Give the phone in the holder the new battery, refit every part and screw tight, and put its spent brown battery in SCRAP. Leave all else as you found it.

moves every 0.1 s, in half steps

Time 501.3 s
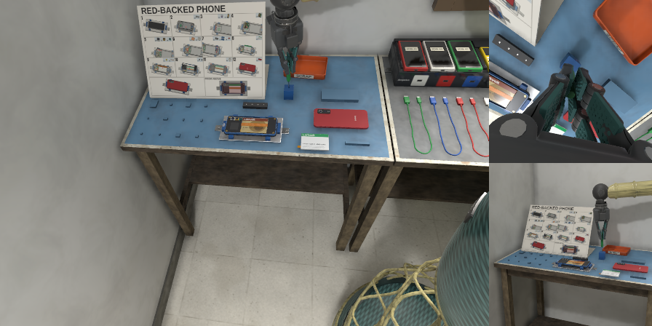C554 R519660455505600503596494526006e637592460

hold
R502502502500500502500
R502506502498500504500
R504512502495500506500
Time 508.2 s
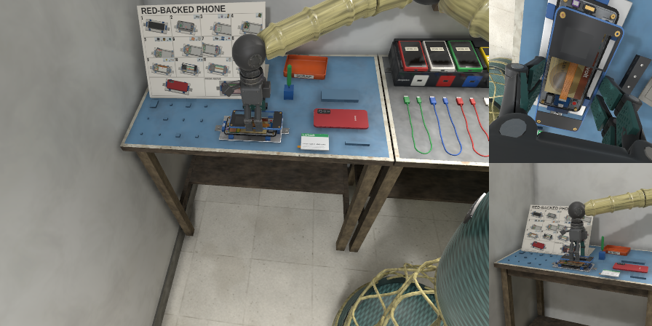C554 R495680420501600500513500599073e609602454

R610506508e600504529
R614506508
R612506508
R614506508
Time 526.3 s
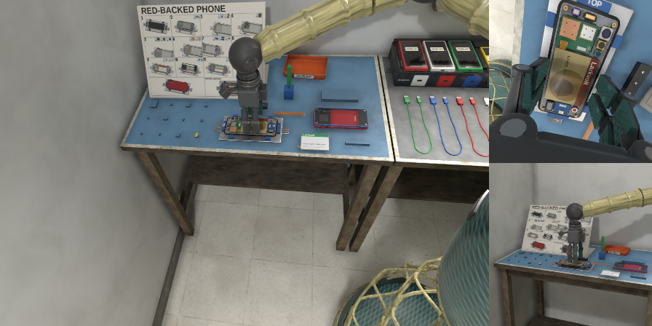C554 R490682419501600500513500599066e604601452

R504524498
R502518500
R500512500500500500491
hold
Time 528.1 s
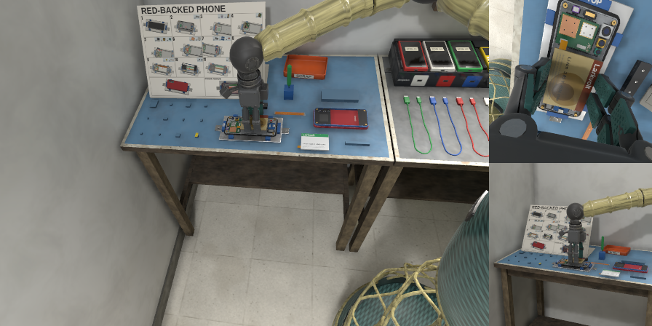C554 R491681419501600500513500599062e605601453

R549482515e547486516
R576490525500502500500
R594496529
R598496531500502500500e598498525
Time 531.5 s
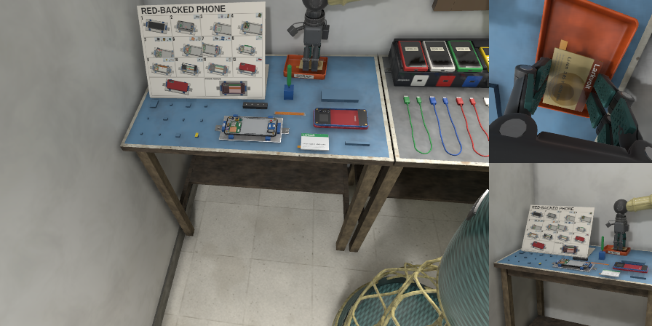C554 R543683489501600499523500597062e657601460

R500526500
R500520498
R500516498
R500510498
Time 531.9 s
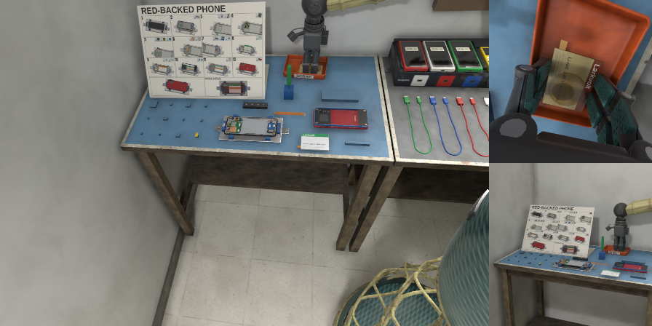C554 R543689489501600500523500597062e656603460

hold
hold
R500500500500500500510
R500500500500500500505
hold
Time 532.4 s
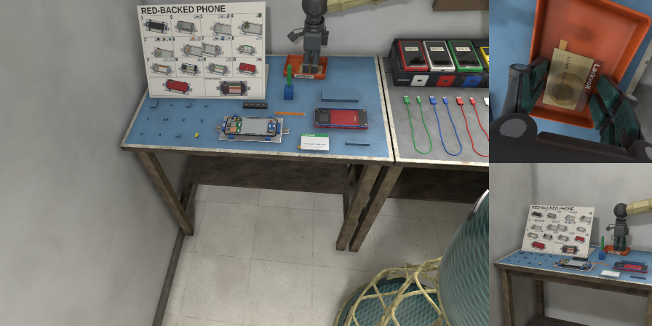C554 R543689489501600500523500597071e656603460

R500500498
hold
hold
R500496500
R500490500
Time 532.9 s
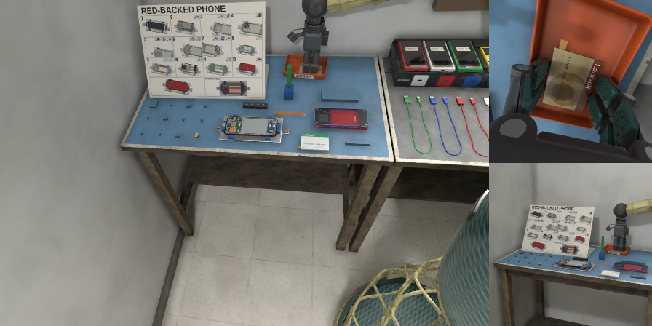C554 R543689489501600500523500597067e656603460

R500480498
R500466498
R501458484
R504458460
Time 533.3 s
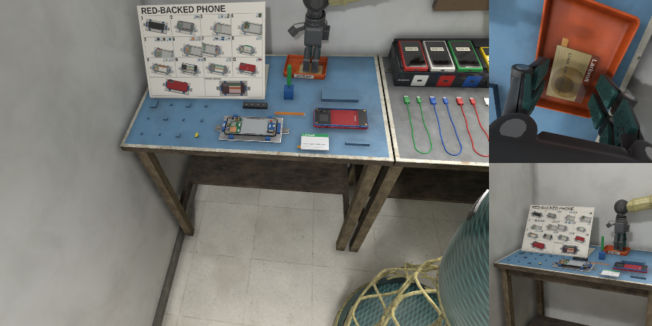C554 R543683488501600500523500597067e658600460

R506470432500498500500
R508488408500496500500e524496498
R511500397e524504498
R510502392500498500500e514506499
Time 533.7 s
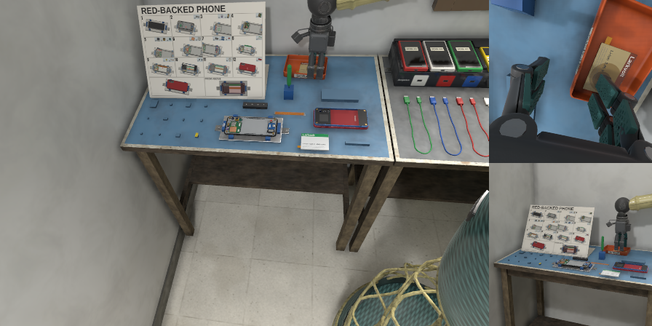C554 R545679470500600500521500598067e663599460

R504500392500496500500
R498502389498496500500
R492504393498496500500
R486502394
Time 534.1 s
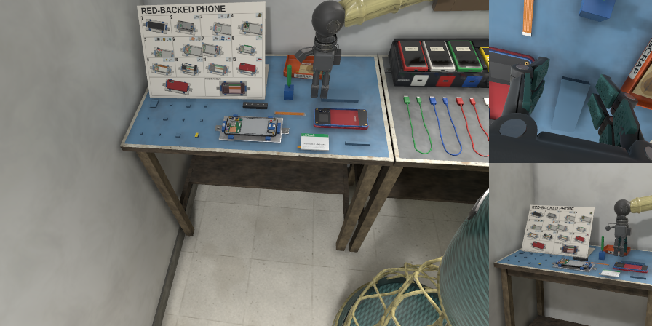C554 R545679447500600501518499598067e662598460

R480500394498498500503
R476500393498496498500e452504502
R476500393e445508503
R475500395498496500500
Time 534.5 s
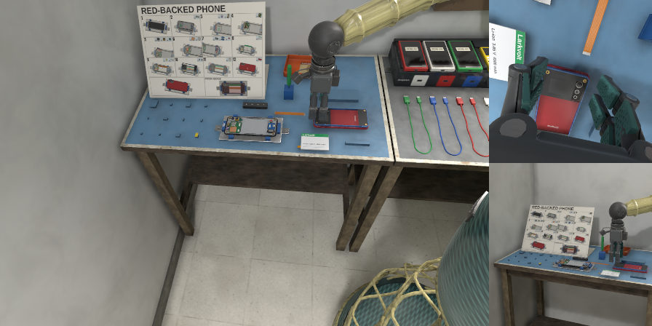C554 R540680425501600500516500599070e653599461

R475496397
R477504399500496500500
R481504420
R489514449
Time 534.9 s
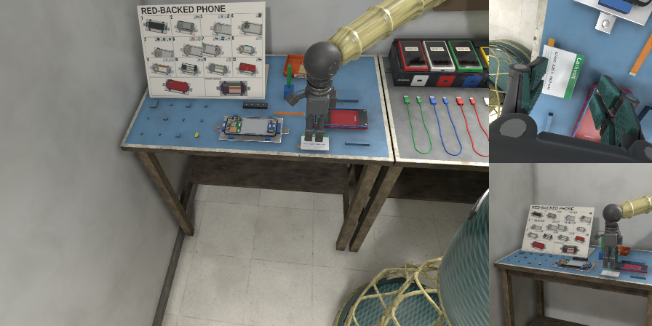C554 R535680406501600501514499599070e639598460

R494514475498498500500e484516499
R497508492
hold
hold
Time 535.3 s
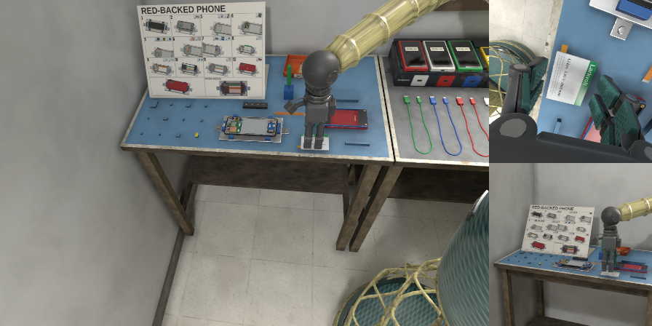C554 R534682401501600500513500599070e637601460

hold
hold
hold
R502500502
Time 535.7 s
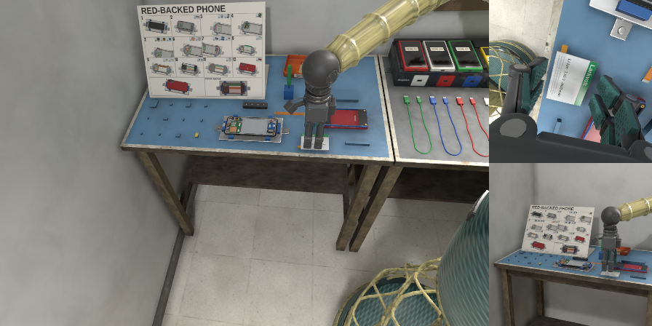C554 R534682401501600500513500599070e637601460

hold
R502500500
hold
hold
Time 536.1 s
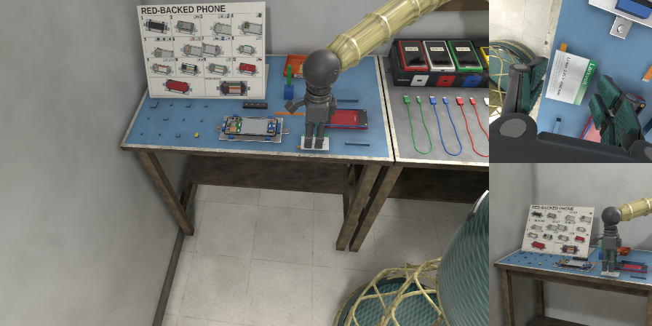C554 R535682402501600500513500599070e637601460

R504510498
R510522499
R510526501
R504524500
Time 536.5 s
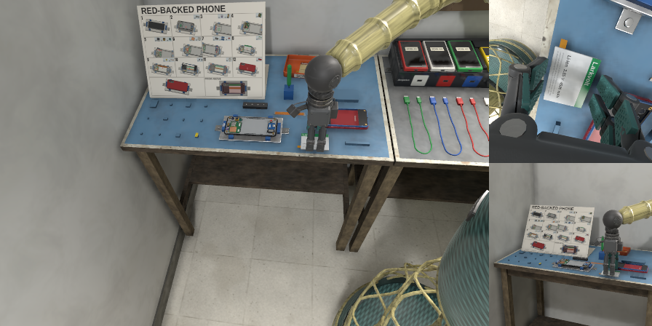C554 R536686402501600500513500599070e638602460

R500516498
R500508498500500500488
R500502500
hold
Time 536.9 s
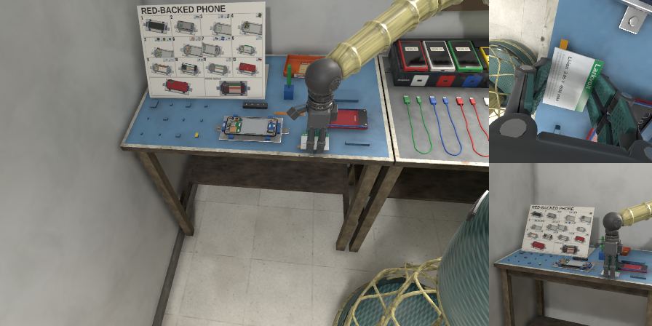C554 R536688402501600500513500599061e638603460

hold
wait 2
R500484500
R496470502
R469466509
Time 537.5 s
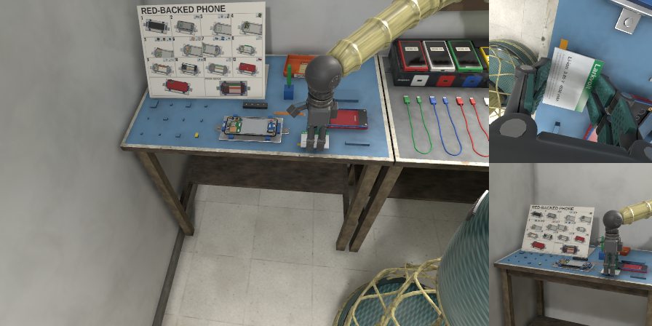C554 R536685402501600500513500599062e638601460

R438474520e454492494
R413486530e438502492
R404498535
R400500535
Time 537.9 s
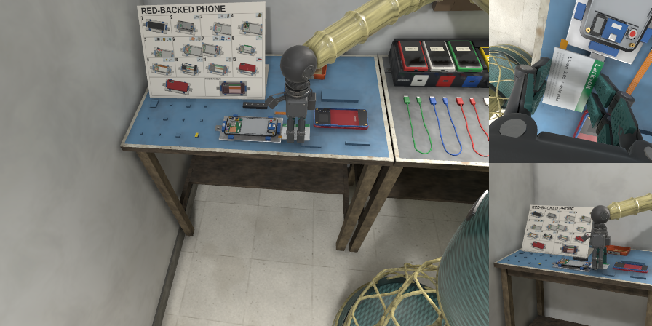C554 R520682408502600499513501599062e626601458

R398498535
R398498535e425504481
R405500533e429510481
R421500529
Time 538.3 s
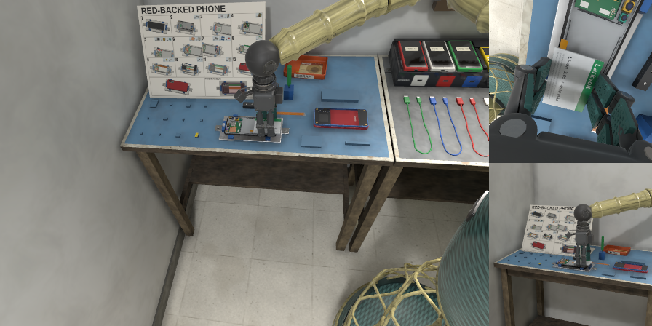C554 R501682415502600499513501599062e610601454

R442500523
R469500511
hold
hold
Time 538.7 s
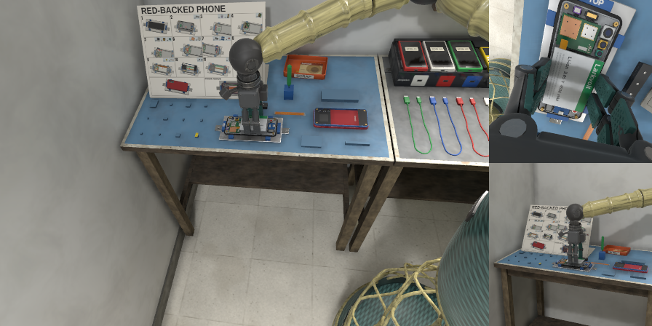C554 R491682419501600500513500599062e604602452

hold
R500508500
R500516498
R500516498
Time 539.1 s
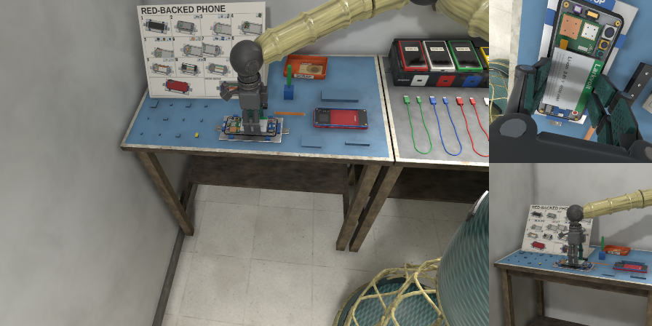C554 R491684419501600500513500599062e604602452

R500510500
R500504500
hold
hold
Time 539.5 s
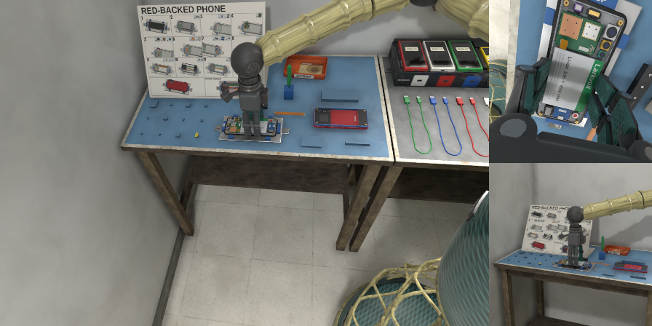C554 R491685419500600500513500599062e604603452

R500502500500500500510
R500502500500500500505
hold
hold
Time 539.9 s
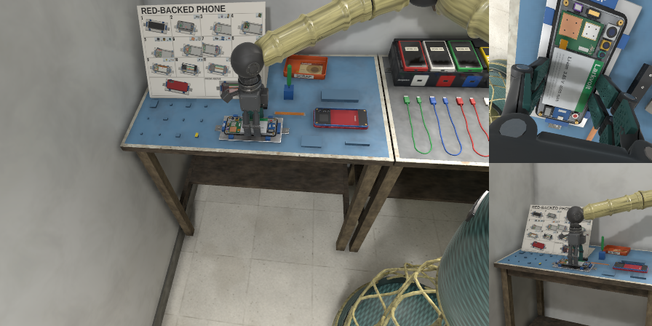C554 R491685419500600499513501599067e604603452

R500496498
R500490498
R500486500
R500488500
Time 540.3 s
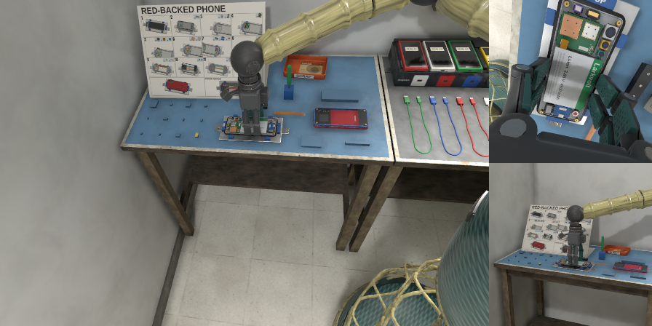C554 R491684419500600500513500599067e604602452

R500494500500500500483
hold
hold
hold
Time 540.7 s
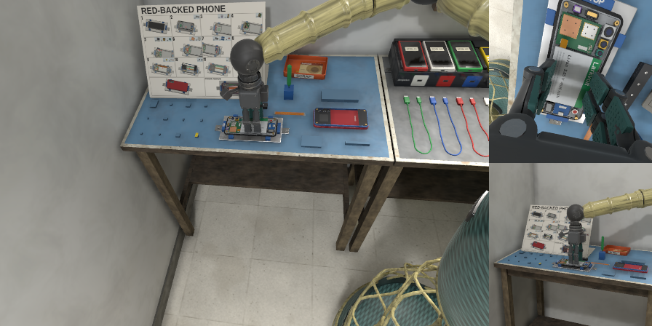C554 R491683419500600500513500599050e604602452

R500502498
R500506498
R500516500
R500528500
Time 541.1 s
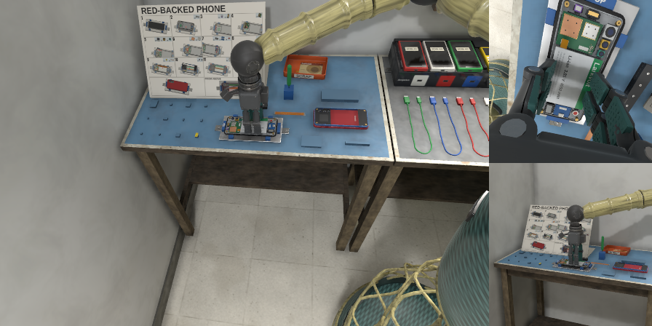C554 R491684419500600500513500599050e604602452

R500534500
hold
hold
R500514502500502498503e502514500
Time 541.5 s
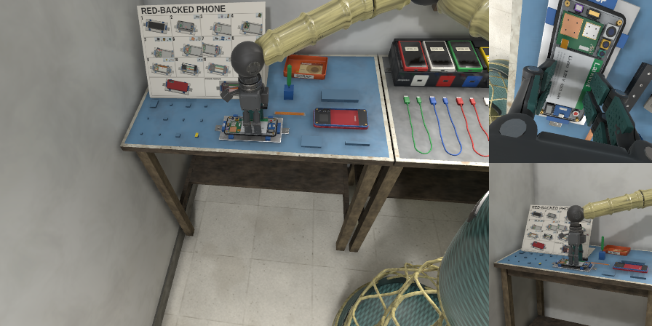C554 R491684419500600500513500599050e604602452

R498496502e500502500
R492478501500500500500e500490500
R478464496500500504495
R444468493501500508500
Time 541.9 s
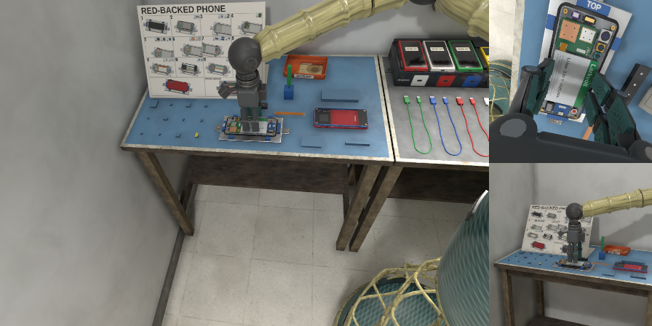C554 R489680419500600500513500599053e603601452

R412488492501500512491
R392498492503500514500
R388500492503500516496
R386498490503500516500
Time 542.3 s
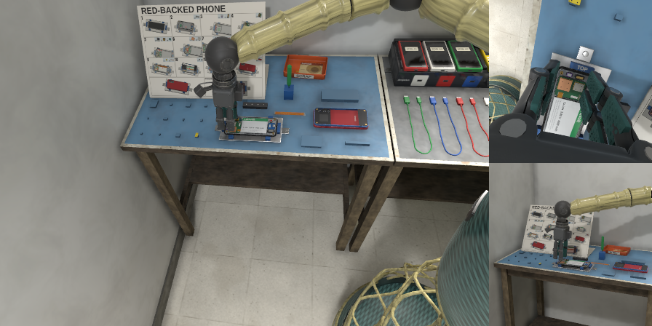C554 R468679417490600501513500599039e589602446

R386500492503500516495
R388502492503500516500e434520456
R400504493503500516500e442526458
R432516494503500514500e464522473
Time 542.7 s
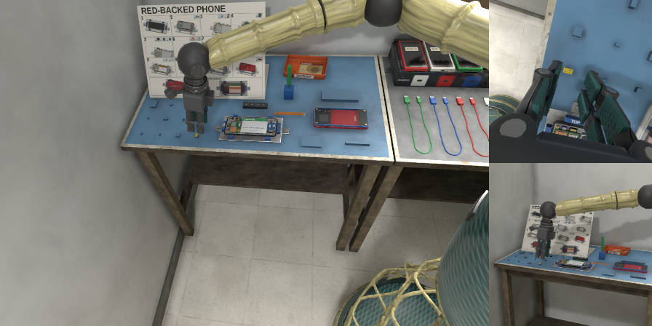C554 R445679416480598502513501599034e574606436

R464526497503500512500
R488520501
R498506502502500504497
hold
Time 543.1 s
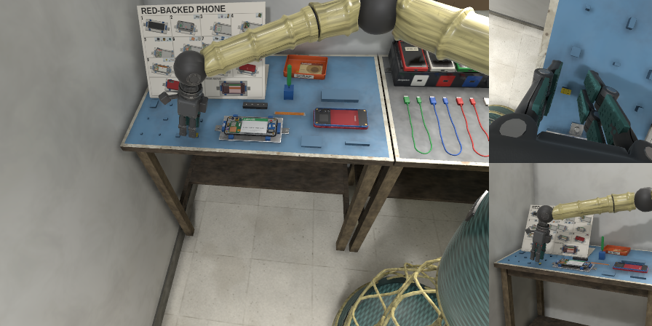C554 R440683416475597503513500599033e572608435

hold
hold
hold
R500506500500500500491
R500512500500500500490
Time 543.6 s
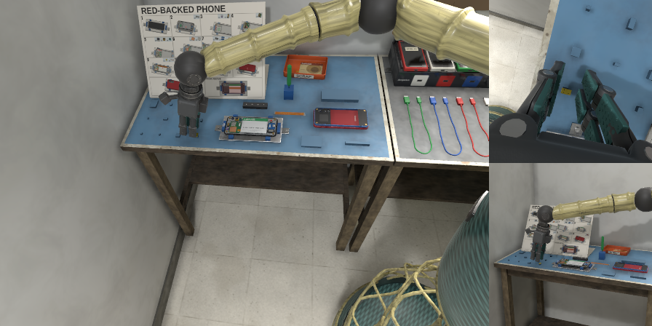C554 R440683416475597503513500599022e572608435

R500518500
R500518500
R500514500
R500508500500500500491
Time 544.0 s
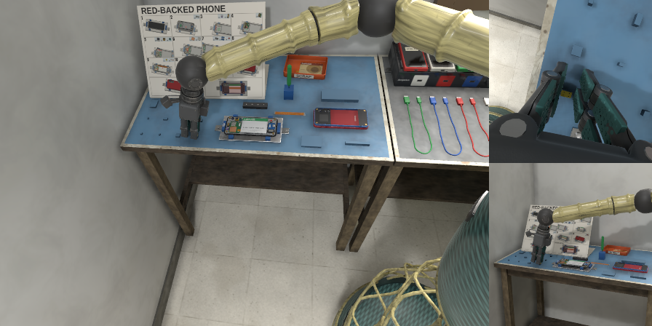C554 R440686416475597503513500599021e572610434

hold
hold
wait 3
R500486498
R504472498
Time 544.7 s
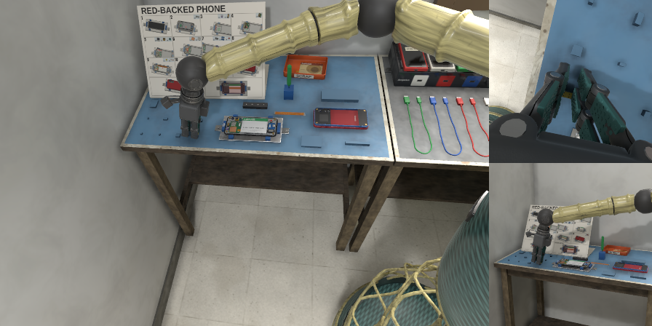C554 R440687416475597503513500599015e572610435

R526464500
R554468499
R582480500
R598494501
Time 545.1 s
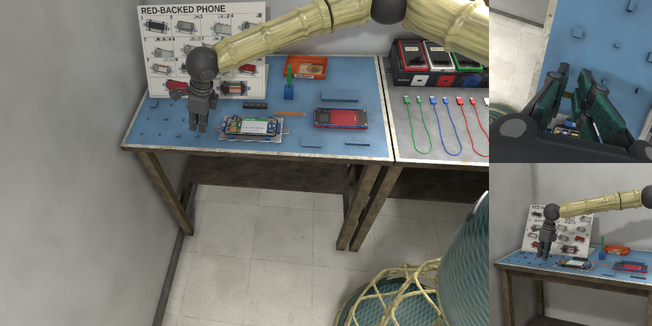C554 R448680416474597504513500599015e582605441

R602502499e584498548
R597502499e581502542
R578502499
R558504497
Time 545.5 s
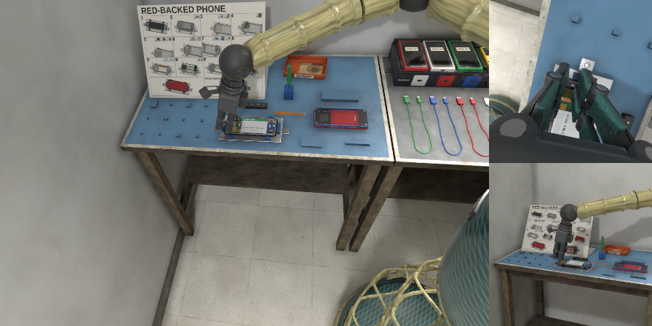C554 R471680415474597504513500599015e599604450

R530500499
hold
R500500498
hold
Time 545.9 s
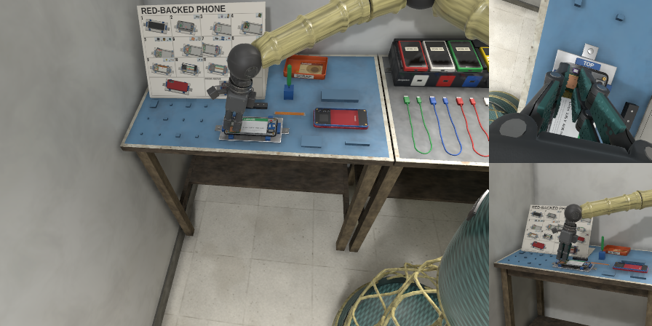C554 R474680415475597503513500599015e602604451

hold
hold
R500508500
R500516500
R500516500
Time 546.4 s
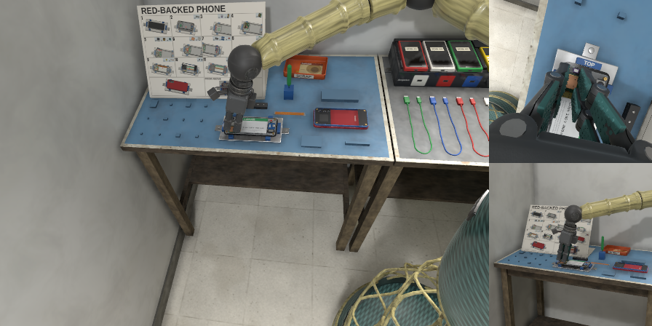C554 R475682415475597503513500599015e602605451

R500510500
hold
hold
R500504500500500500510
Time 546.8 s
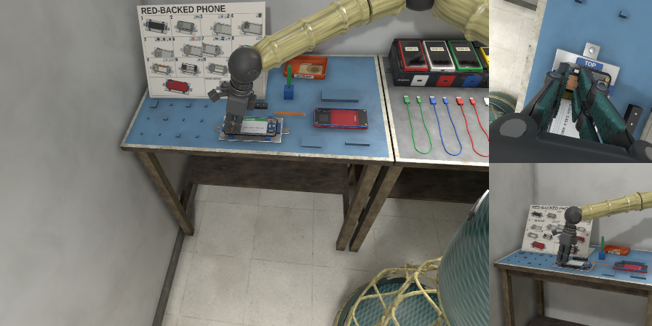C554 R475683415475597503513500599015e602605451

R500502500500500500507
hold
hold
R498498498
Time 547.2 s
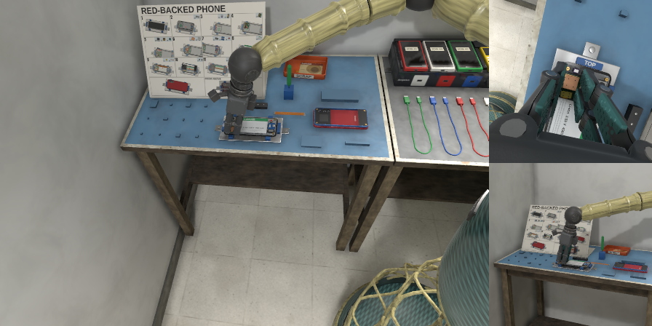C554 R475683416475597503513500599022e602605451

R498494498
R496492500
R494492501
R492496501500500500478
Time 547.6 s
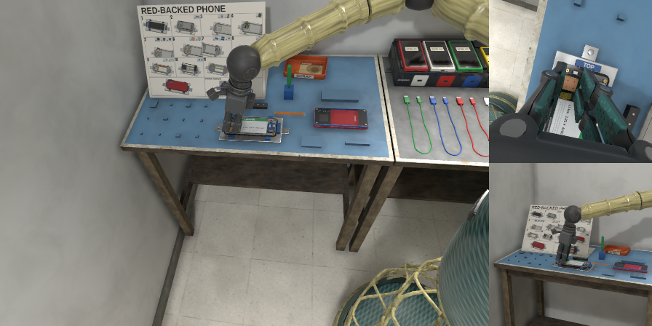C554 R474682416475597503513500599022e601605451

hold
hold
hold
R500502498
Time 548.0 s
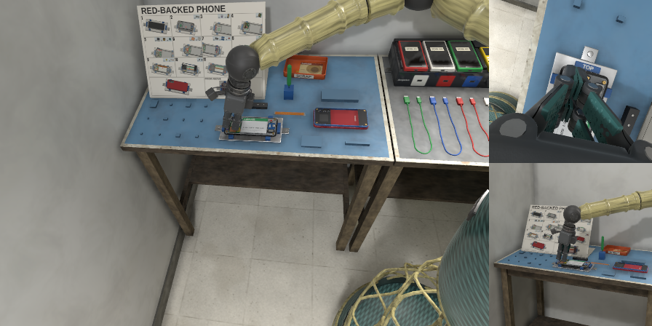C554 R473682416475597503513500599000e601604451

R500506498
R500516500
R500528500
R500534500
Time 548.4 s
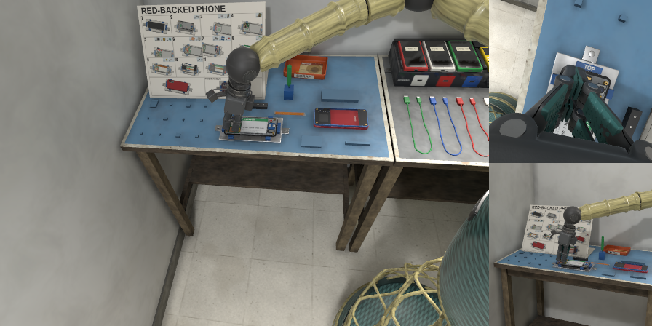C554 R473683415475597503513500599000e600605451

R500534500
hold
hold
R500514500500500500508
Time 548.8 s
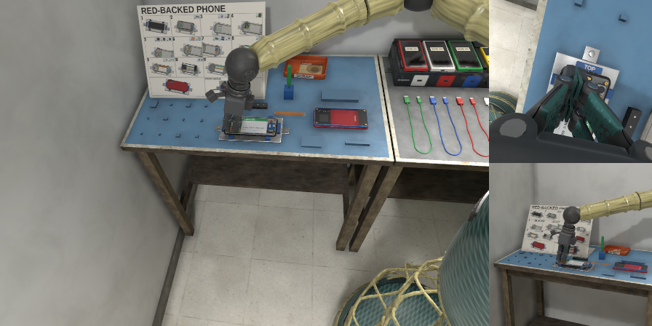C554 R473683415476597503513500599000e600605451

R502496502
R512480503e517494508
R526470506500500500510
R557476515499500494506
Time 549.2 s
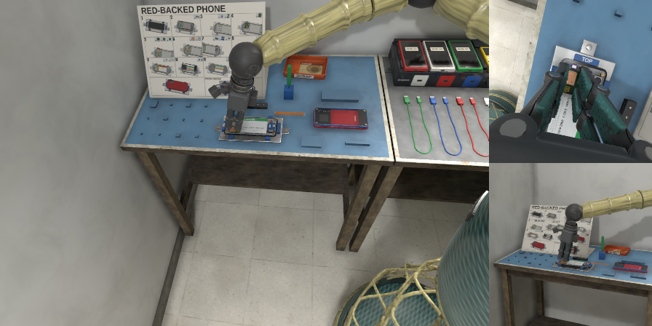C554 R476680416476597503513500599017e603604452

R584490524499500490497
R602500527497500488500
R608500530497500488508e584496526
R608500530499500488500e586498522
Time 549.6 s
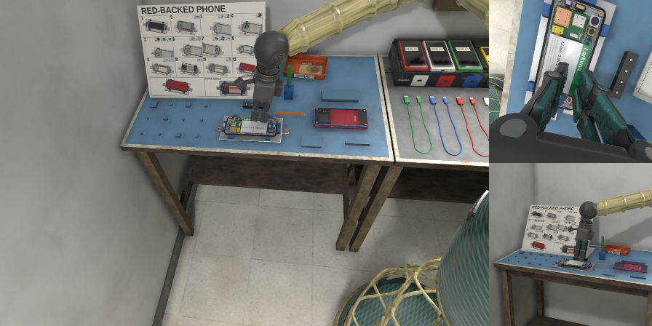C554 R499678422484599502513500599018e619601457

R608502528499500486504
R608500528497500486500
R602500531497500486505
R563504538497500486500
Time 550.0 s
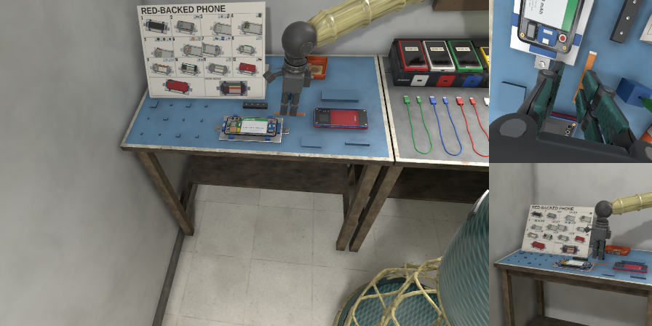C554 R521679429493600501513500599028e637599460

R518510540497500484500
R491522529499500486500e476512498
R487530513501500490500
R494522503
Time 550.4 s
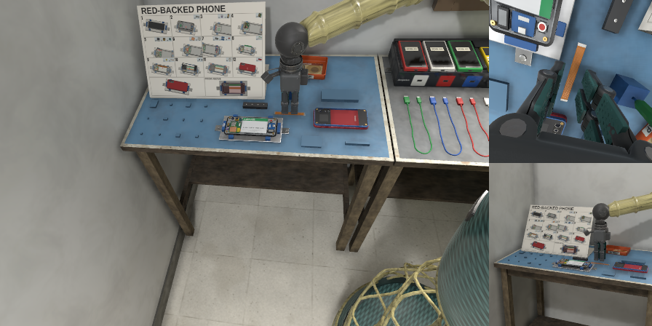C554 R520683434501600500513500599028e635600460

R498506502500500500503
hold
R500500498
hold
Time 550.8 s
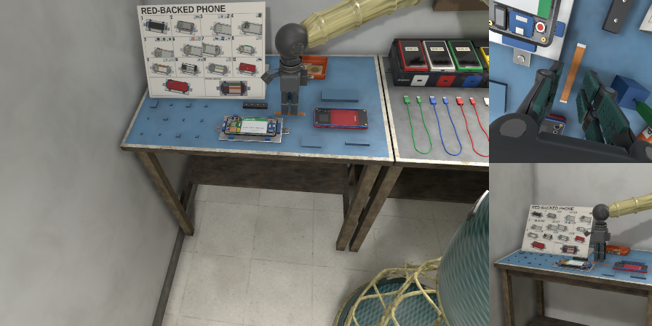C554 R520684434500600500513500599031e635601460

hold
hold
R500510500500500500490
R500520502500500500487
R500526502
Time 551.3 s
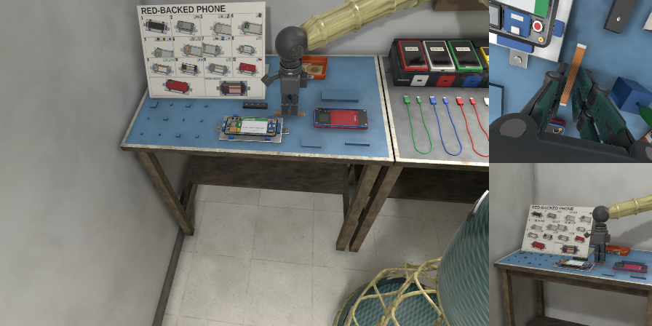C554 R520687434501600500513500599018e635602460

R498524502
R500518500
R500510498500500500492
R500504498
